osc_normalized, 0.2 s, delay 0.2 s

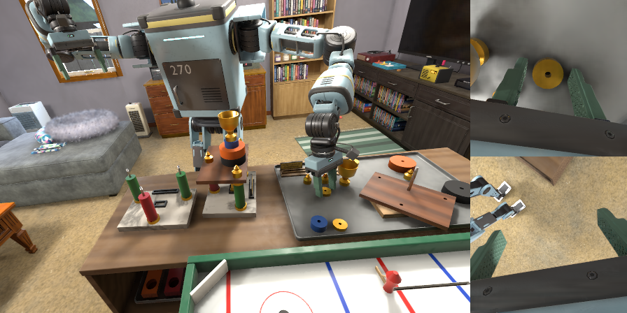R 362 -266 1200, 13 22 -97, 88 -47 1, 110. L 431 530 821, 15 15 -98, 70 -71 0, 50. Base. Camera 1020 423 1301, -82 -25 -52, -23 97 -10

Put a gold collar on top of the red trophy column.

[0.000, 0.000, 0.000, 0.000, 0.000, 0.000, -1.00, 0.000, 0.000, 0.000, 0.000, 0.000, 0.000, 0.42, 0.000, 0.000, 0.000]
